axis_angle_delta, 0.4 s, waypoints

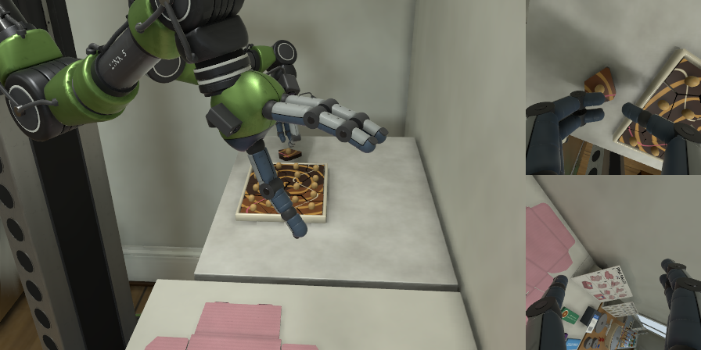R 775 -232 417, 85 -1 -53, 53 1 85, 126, tips 0 -75 146, 12 74 147, -12 74 147. L 261 491 50, -2 2 -100, 78 -63 -3, 21, tips 0 19 130, 12 -19 131, -12 -18 131. Base. Camera 1006 -660 687, -52 71 -47, 82 57 -4

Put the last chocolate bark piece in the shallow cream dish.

right position: 0.0 0.0 0.0; index: 0.0 0.0 0.0; middle: 0.0 0.0 0.0
left position: -1.4 1.8 -0.8; rotation: 0.34 0.53 0.78 1.0; gripper: 2.1; thumb: 0.0 0.0 0.0; index: 0.0 0.0 0.0; middle: 0.0 0.0 0.0
base: 0.0 0.0 0.0
